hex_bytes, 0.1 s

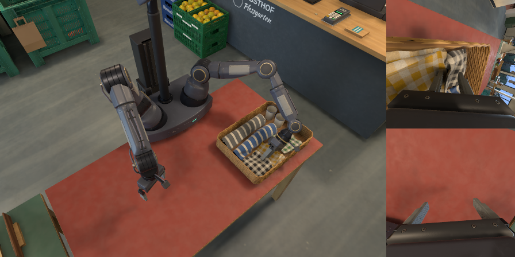R -177 1023 445, 0 100 0, -56 0 -83, 110. L 362 1170 669, -59 68 -43, -55 -73 -40, 36. Base. Camera 1216, -1 80 59, 100 1 0

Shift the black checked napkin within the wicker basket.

800800800800800800000804808808800800800AC5800800800
